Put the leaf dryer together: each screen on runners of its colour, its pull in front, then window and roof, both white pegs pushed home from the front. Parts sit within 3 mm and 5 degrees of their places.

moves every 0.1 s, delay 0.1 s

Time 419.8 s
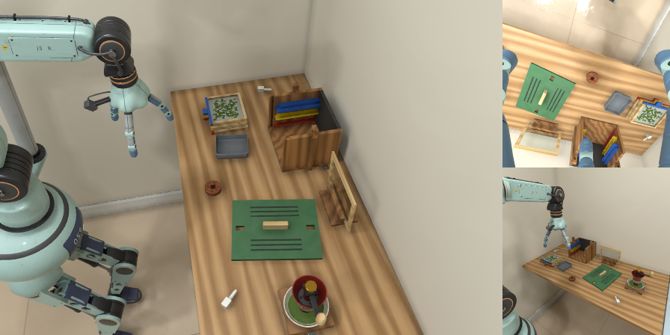C551 R428685434500600500502500600142t500418647i571541647m429541647e343619420

hold
B502502500
B506506500
B512511500
B518517499
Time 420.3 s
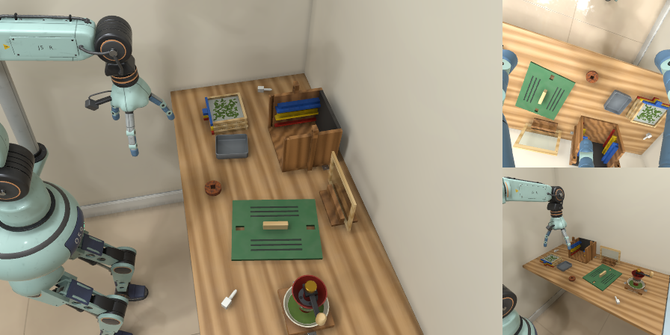C551 R429685435500600501502499600142t500418647i571541647m429541647e344619421

B523522499
B528527499
B532531500
B535534500
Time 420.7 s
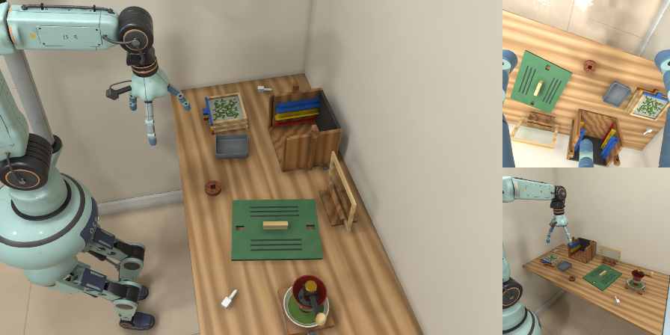C551 R438685444500600501502499600142t500418647i571541647m429541647e354619430

B537535499
B538536499
B537535499
B536535499
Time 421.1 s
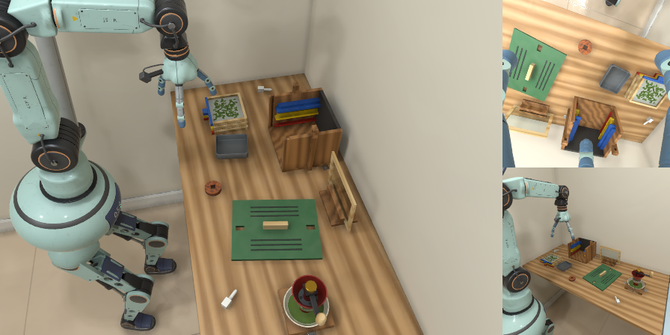C551 R457685461500600500502500600142t500418647i571541647m429541647e369619445

B535533499
B532530499
B528527500
B523522500
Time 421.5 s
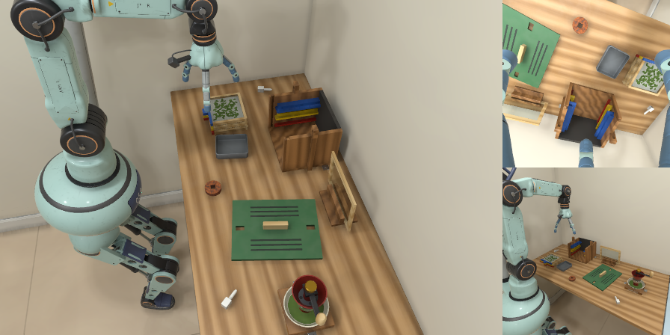C551 R472685474499600500502500600142t500418647i571541647m429541647e385619459

B518517500
B512511499
B506506500
hold
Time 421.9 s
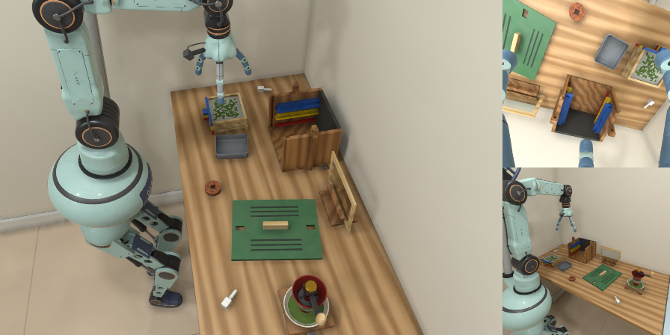C551 R479685481499600500502500600142t500418647i571541647m429541647e393619466

hold
hold
hold
Rt500501500i499499500m501499500
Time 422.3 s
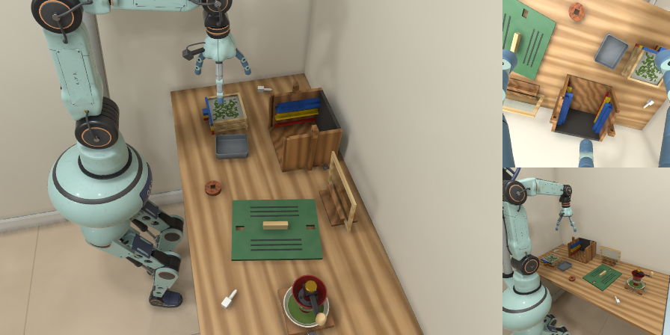C551 R478685481500600500502500600142t500418647i571541647m429541647e393619467

Ri496498501m504498501
Rt500513504i485491505m515491505
Rt500514505i485491505m515491505
Rt500513504i485491504m515491504
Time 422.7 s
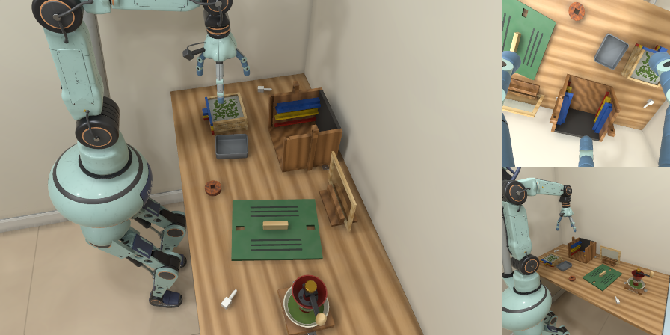C551 R479685481500600500502500600132t500425649i563536649m437536649e393619467

Rt500507501i484491502m516491502
Ri484491502m516491502
Rt500504500i484491501m516491501
Rt500506500i485491500m515491500
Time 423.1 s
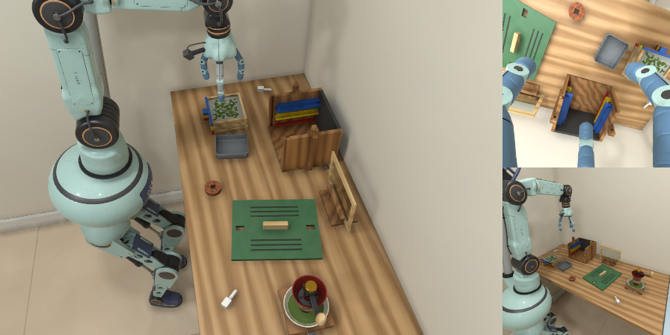C551 R479685481500600500502500600100t500435651i547527652m453527652e393619467

Rt500507500i485491499m515491499
Rt500507500i485491498m515491498
Rt500508499i487493497m513493497
Rt500509498i490495497m510495497
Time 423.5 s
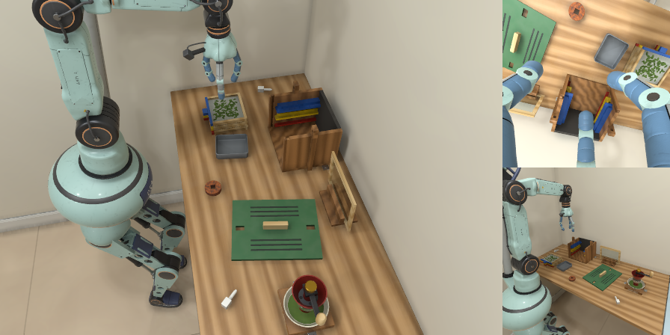C551 R479685481500600500502500600064t500443651i527515652m473515652e393619467

R500501501t500508498i493496497m507496497
R498506505500503500500t500509498i495497497m505497497
R497512511500506500500t500509497i496498497m504498497
R494521520500510500500
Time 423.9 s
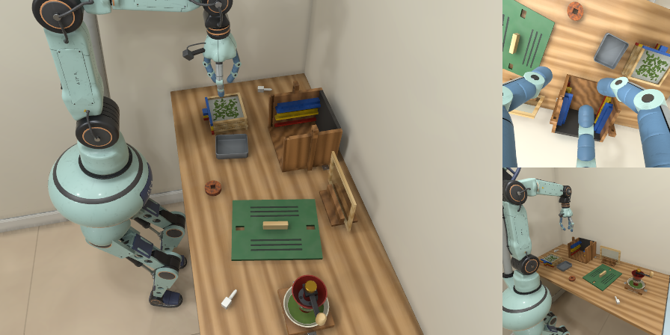C551 R478687482500600500505500600043t500454649i518511648m482511648e393619467

R493529527500514500500
R491535532500517500500
R490540537501519500500
R489541539501520500500
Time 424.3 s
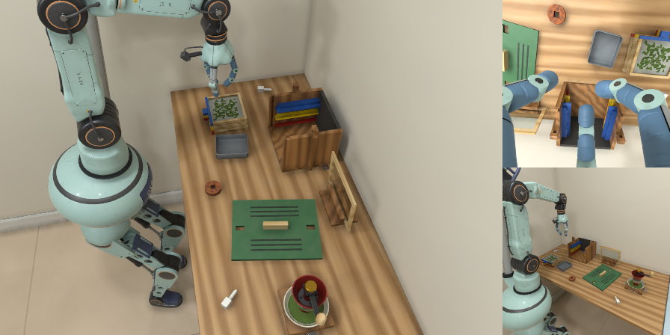C551 R475700494499600500527501596037t500459647i516510646m483510646e395619466

R489542539501521500500
R489542538501521500500
R489542538501520500500
R489542538501520500500
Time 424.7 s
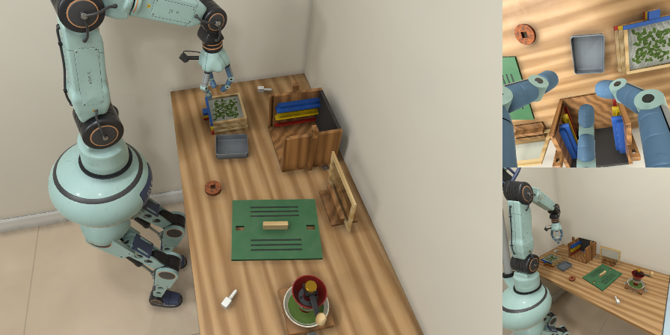C551 R470719511499600500555501583037t500459647i516510646m483510646e402620469

R489541538501520500500
R489542539501521499500
R490541538501520500500
R490542539501520500500
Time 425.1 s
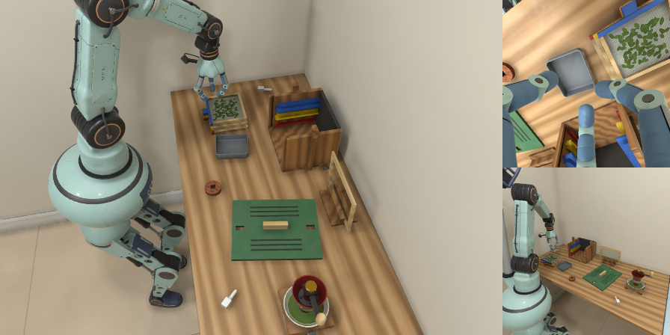C551 R466734525500600499575501566037t500459647i516510646m483510646e412623478

R490542539501521500500
R489541538501520500500
R489541537501519500500
R491537534501518500500
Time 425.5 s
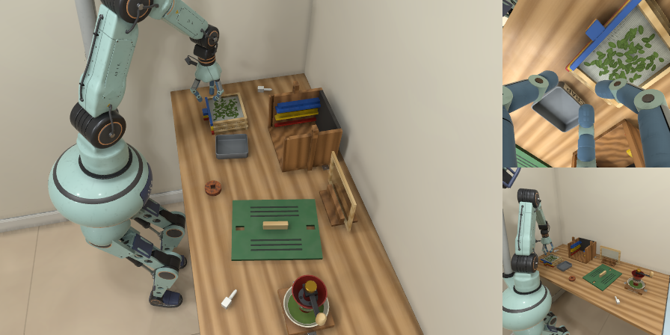C551 R461754543499600499593501538037t500459647i517510646m483510646e423630493

R493531528501515499500
R495525518501510499500
R498519508501504500500
R500510502
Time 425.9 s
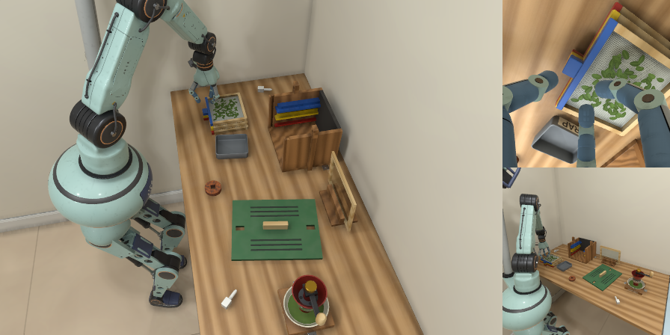C551 R458767554500600499598500520037t500459647i517510646m483510646e428637506

hold
R500500500
hold
R500501500
R500506499
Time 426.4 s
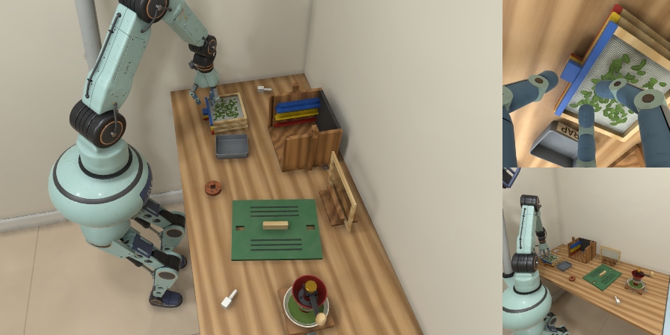C551 R458769554500600500598500519037t500459647i517510646m483510646e429639507

R500512498
R500518498
R500522497
R500520498
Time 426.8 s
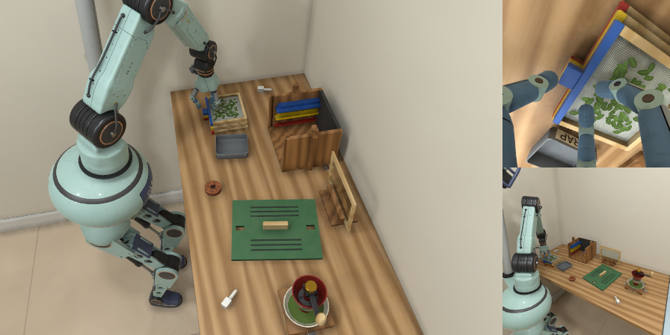C551 R458775553500600500598500520037t500459647i517510646m483510646e431641509

R500515499
R500507500
hold
hold
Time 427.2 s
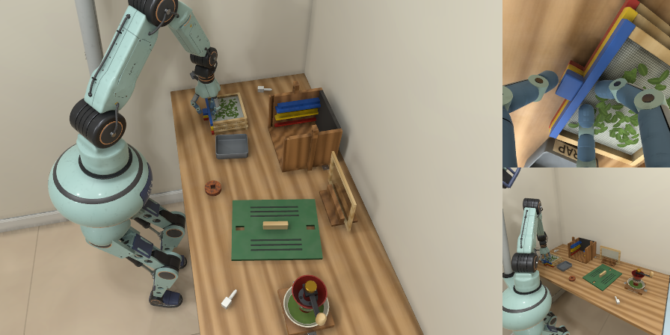C551 R458780553500600500598500519037t500459647i516510646m483510646e434644512

Rt500511502m500500501
hold
Rt500513500m500499501
Rt500515499
Rt500515498i500499500m499498500
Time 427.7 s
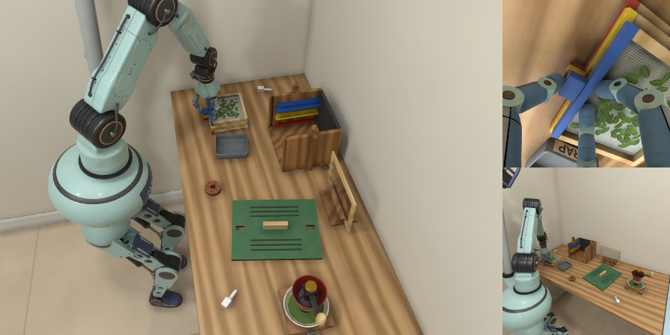C551 R458780553500600500598500520032t500467649i516510646m484510647e434644512

Rt500514499i500497500
Rt500516498i501494500m498495499
R501502500t500515497i501490499m498492498
Ri501487498m498490497
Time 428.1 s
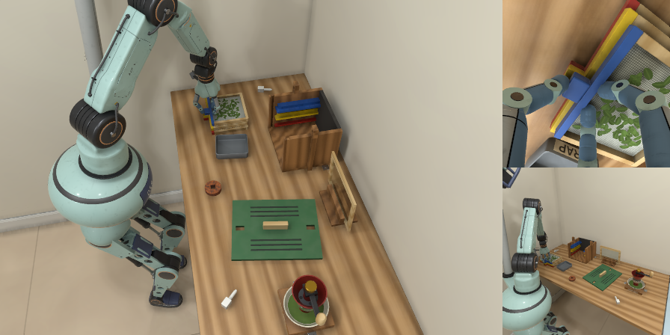C551 R458779553500600500598500519031t500472650i517513647m483512647e434644512

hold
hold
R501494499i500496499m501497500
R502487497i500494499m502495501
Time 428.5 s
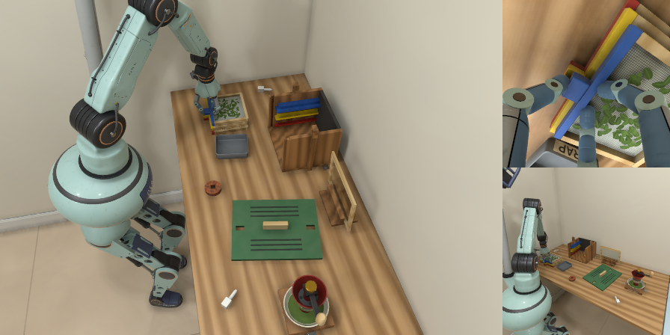C551 R458779553499600500598501519031t500471651i517512647m483512646e434644512

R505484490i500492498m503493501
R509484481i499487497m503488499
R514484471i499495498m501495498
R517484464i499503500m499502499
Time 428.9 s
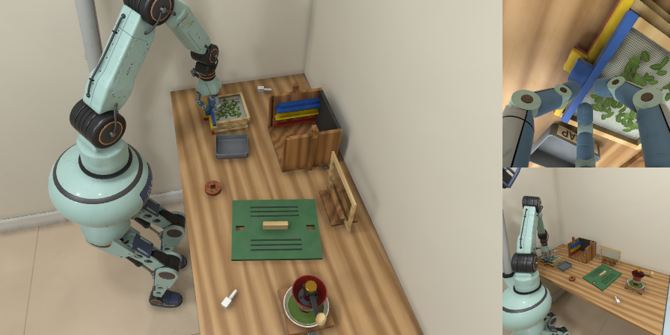C551 R460773548500600500598500520017t500485647i517505646m484506647e432640507

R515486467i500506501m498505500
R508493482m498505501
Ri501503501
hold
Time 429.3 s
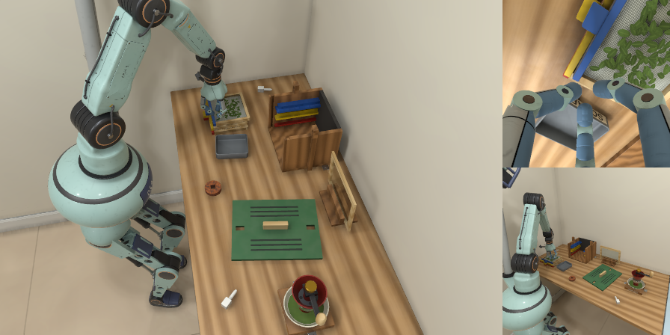C551 R466768536500600501598500520018t500486647i516508646m484508647e432636498

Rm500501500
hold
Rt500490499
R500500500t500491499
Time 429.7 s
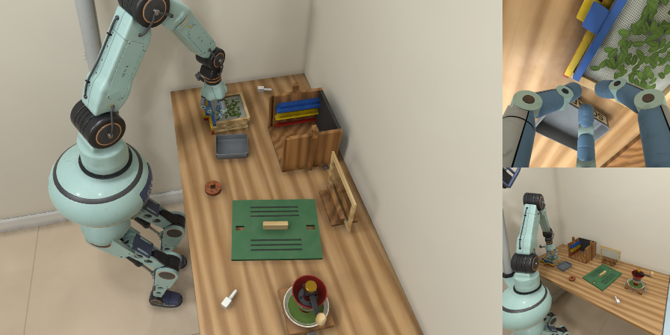C551 R466768536500600500598500520019t500486647i517509646m483509647e432636498

Rt500490499
Rt500486501
Rt500485501
Rt500485501
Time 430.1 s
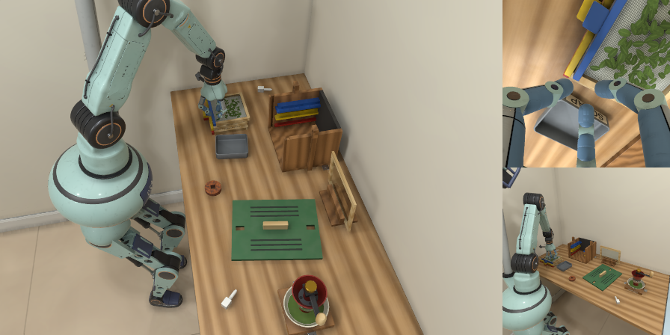C551 R466768536500600500598500520027t500474646i517509646m484510647e432636498

hold
hold
hold
hold
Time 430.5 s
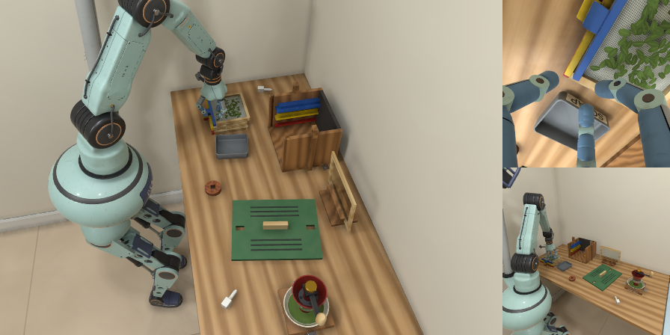C551 R466768536500600500598500520037t500459647i517509646m484510647e432636498

R497500508
R494500517500499500500
R491501527
R490501533500499500500
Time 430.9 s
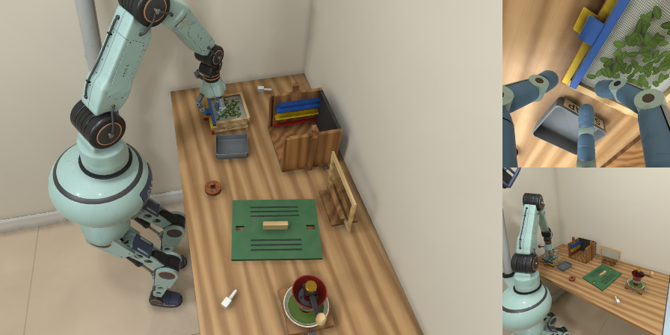C551 R464768541500600500598500520037t500459647i517509646m483510647e431636500

R491501529500499500500
R494500520500499500500
R497500510
hold
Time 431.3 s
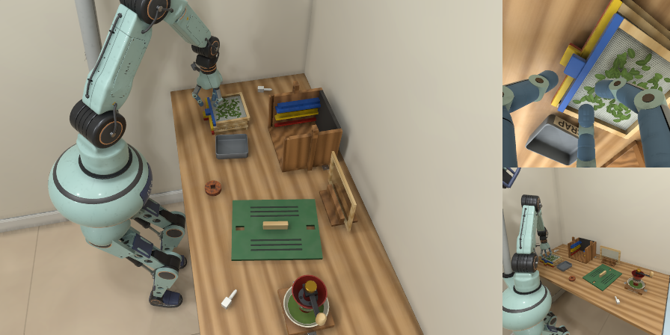C551 R461769552500600499598500522037t500459647i517509646m483510647e430639506

hold
hold
R500506500
R500513500
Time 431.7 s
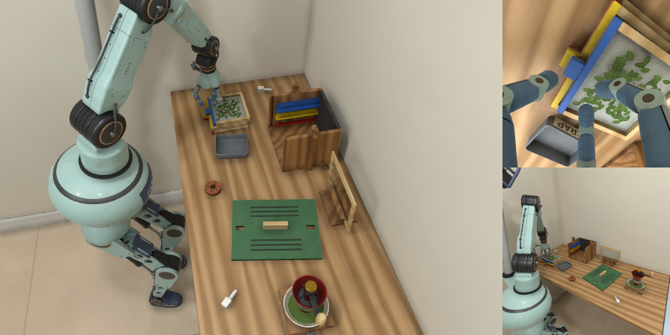C551 R461769552500600500598500522037t500459647i517509646m483510647e430639507

R501520500
R501523500
R500520500
R500514500
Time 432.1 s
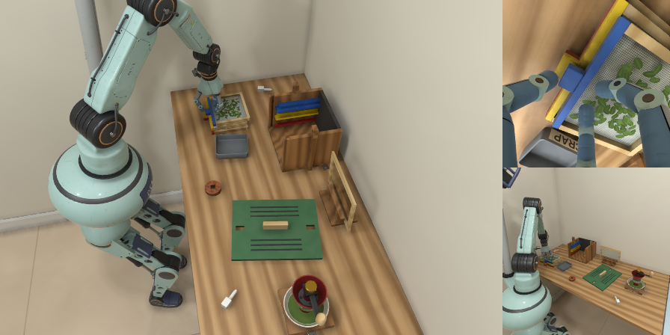C551 R461777552500600499598500522037t500459647i517509646m483510647e434643510

R500507500
hold
hold
Rt500512502i500501501
Rt500513501i499501501m499500500
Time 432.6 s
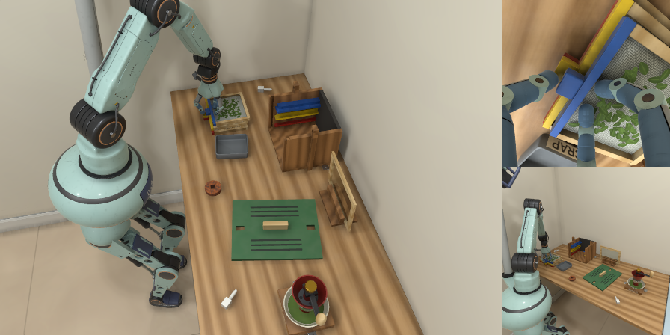C551 R461780552500600500598500522037t500459647i517509646m484509646e435645512

Rt500514500
Rt500516498
Rt500516498i501498501
Rt500516498i502496501m500498500
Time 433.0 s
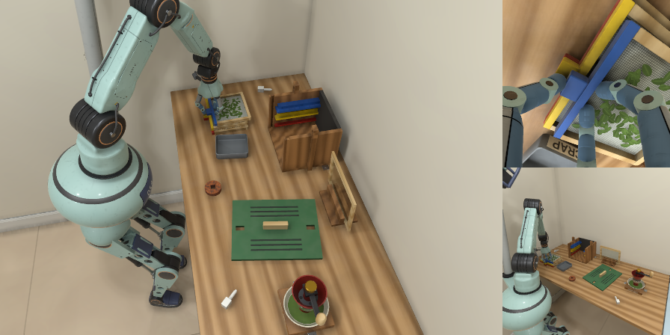C551 R461780552500600500598500522031t500469649i515511647m483511647e435645512

Rt500517496i504493500m500494500
Ri504490499m501491499
hold
Ri501495499m500495499
Ri501493498m500492498
Ri501490497m500489497
Ri501487496m501487496
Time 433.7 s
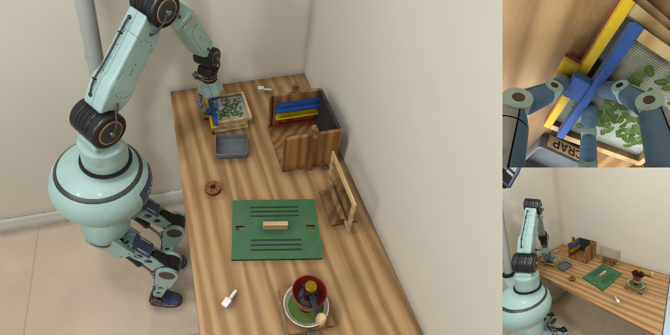C551 R461779552500600500598500522031t500472650i516513647m483513647e435645512

Ri499487496m502486496
R500496500i498486497m503485496
R500490500
R500487500
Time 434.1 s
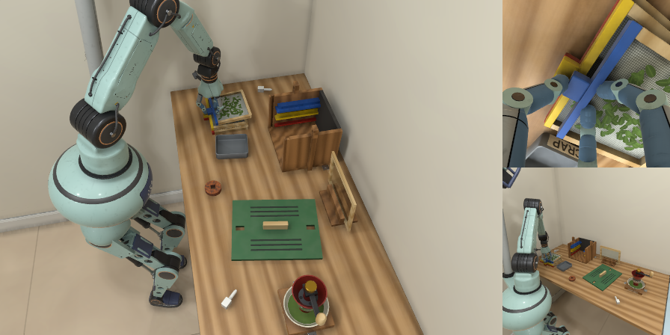C551 R461778552500600499598501522030t500471650i516511646m484511646e435645512

R500488500
R500492500
hold
hold
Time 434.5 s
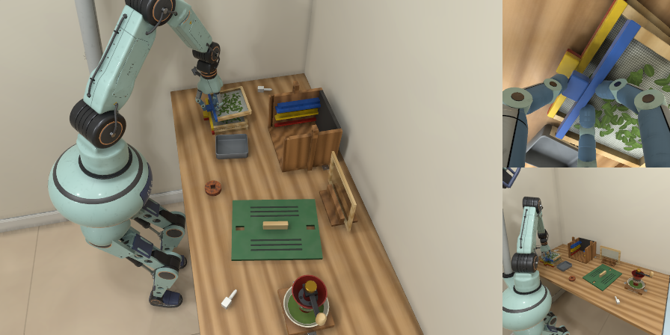C551 R461774552500600500598500522030t500470651i516510646m484511646e433642509

hold
R503497493
R507494485
R511490474500501500500
R515486465
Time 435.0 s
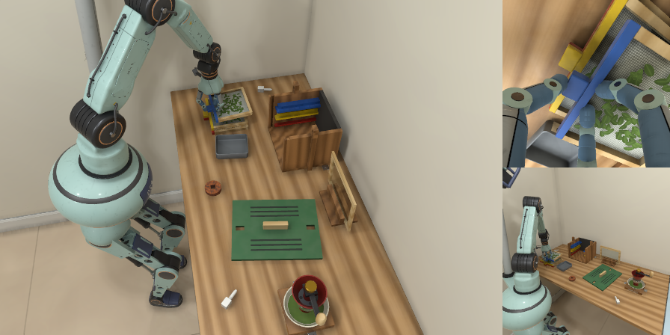C551 R462773549500600500598500522030t500470651i516510646m484511646e433641507

R518484459500501500500
R519483456500501500500
R519483456
R519483456499502500500
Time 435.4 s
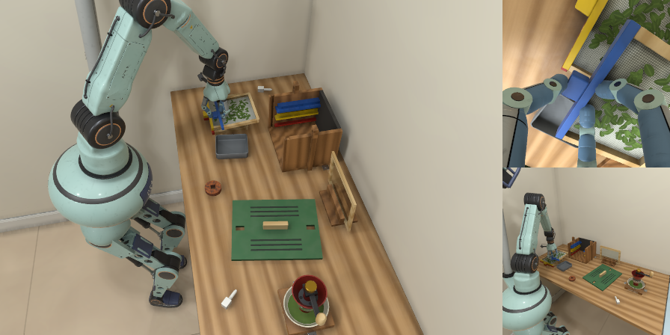C551 R469767533499600500598500520030t500470651i516510646m484511646e432635495

R519483456
R519483456499501500500
R517484459499501501500
R515485464
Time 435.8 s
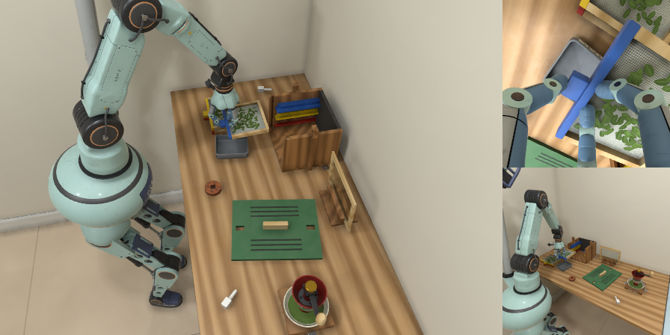C551 R477759514499600500598501518030t500470651i516510646m484511646e430631484

R512489472499501500500
R508493482
R504497491
R502499498
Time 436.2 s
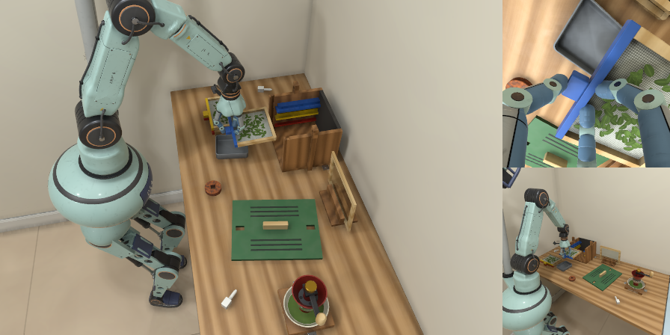C551 R482755502498600500599502517030t500470651i516510646m484511646e428629478

hold
hold
R507500503
R515500505
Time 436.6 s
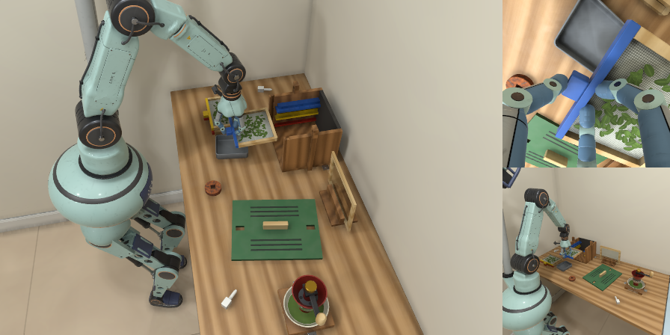C551 R483754501498600500599502517030t500470651i516510646m484511646e428629478

R522501506
R526502506
R529502506
R532501506
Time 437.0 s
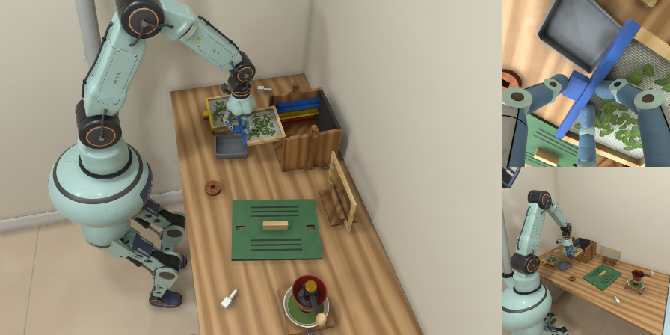C551 R491755503498600499599502517030t500470651i516510646m484511646e434632480

R534501506
R534501507
R533501507
R532501507
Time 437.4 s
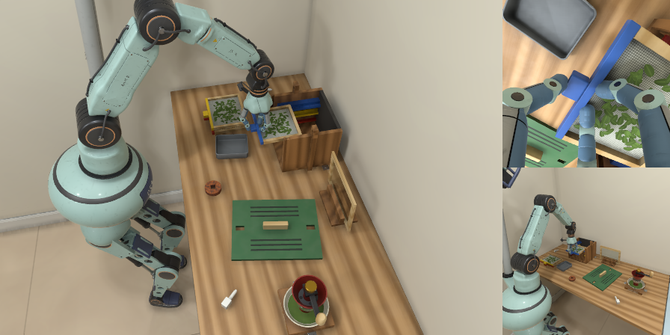C551 R504755505498600499599502517030t500470651i516510646m484511646e443639483

R531501506
R529500506
R523500505
R517501503
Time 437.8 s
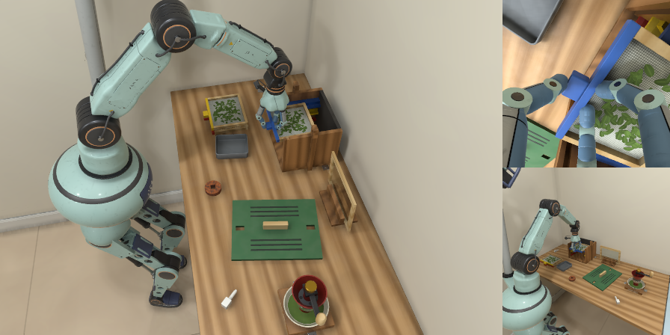C551 R519755508498600499599502517030t500470651i516510646m484511646e451646485

R509501502
R503500501
hold
hold
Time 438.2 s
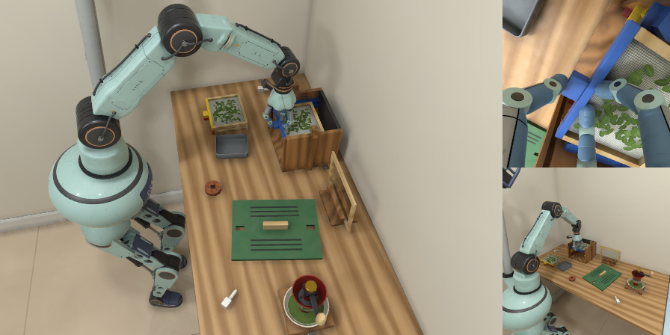C551 R524756509498600500599502517030t500470651i516510646m484510646e454649486

Rt500487499i501499501m499498501
Rt500489498
Rt500491497i502499501m498497501
Rt500487498m499499501
Rt500489500i502501500m499500500
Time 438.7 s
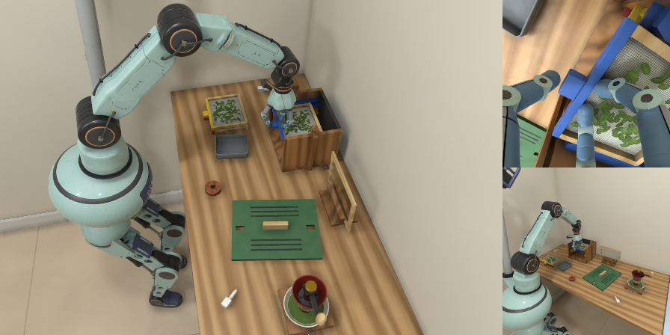C551 R524756509498600500599502517036t500460649i516509647m483508647e454649486

Rt500492501i501502500m499502500
Rt500498501i500503500m499504499
Rm500505499
Ri499502500
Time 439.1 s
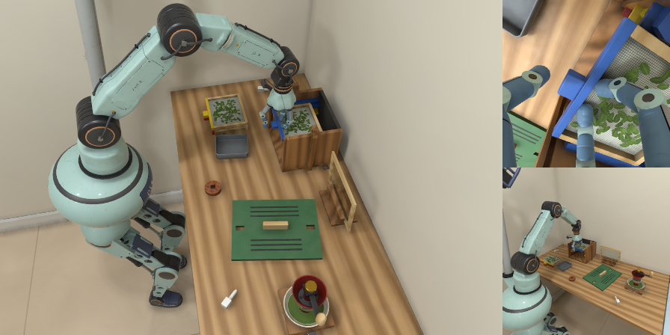C551 R524756509499600500599502517044t500450649i517510647m483509647e454649486

Rt500501500i499501500m500499500
Ri499500500
Ri499499500
R500499500i499497499
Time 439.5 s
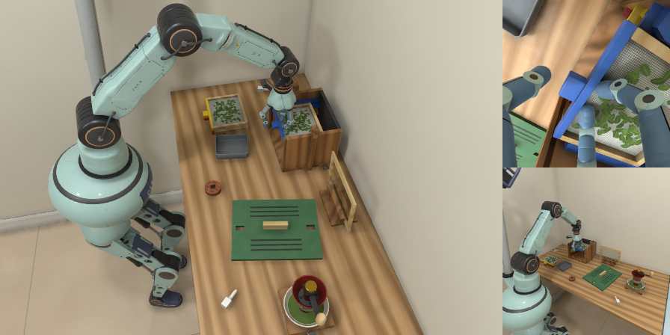C551 R524756509498600500599502517043t500451649i516511647m483511646e454649486

R500493499i499497500m501499500
R498487499501500499500i500498500
R491488498501500496500t500501500i501500500
R483494497501500493500t500504499i501501500
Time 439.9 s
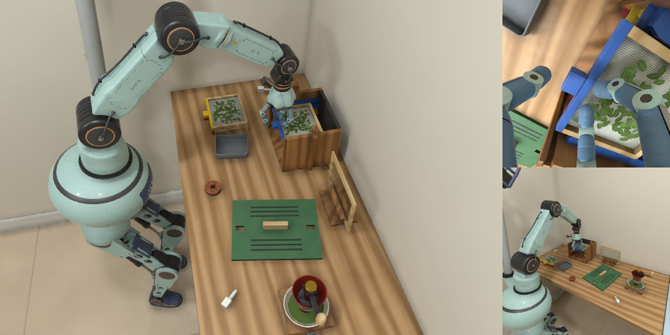C551 R523753509499600500599501517042t500451649i516508646m483510646e452648485

R475499495502499490500t500506498
R472504494503498489500
R480510496502499492500t500504498
R491515499501500496500t500502499
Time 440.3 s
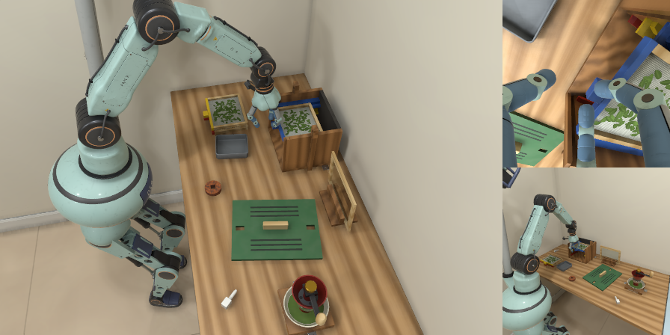C551 R513753507514599503597485518038t500457647i517509646m484510646e441638482

R507513503500500499500
R518507505
R522502505i500501500
R518501504
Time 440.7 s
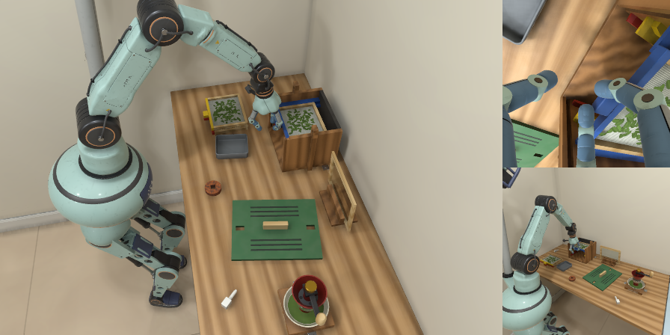C551 R517757508516599504597483518037t500458647i517509646m484509646e443639483

R511500502
hold
R501500500500500499500
R500500500
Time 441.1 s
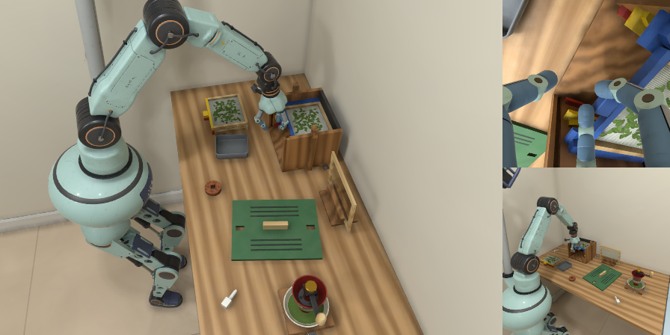C551 R521757509516599504597483518037t500458647i517510646m484509646e446642484

hold
R498499500
R491498499
R481497500
